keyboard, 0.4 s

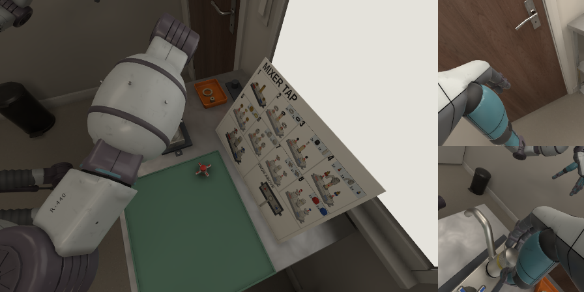R -180 476 480, 1 100 1, -68 0 73, 41, tips 21 27 153, 34 89 155, 9 89 154. L -434 416 996, 0 100 0, -91 0 -41, 119, tips 22 14 152, 30 -130 154, 6 -130 154. Base. Camera 618, 2 85 52, 100 -2 0

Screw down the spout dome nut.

R> e1 x4 thumb 0 3 0 index 0 -4 0 middle 0 -2 0
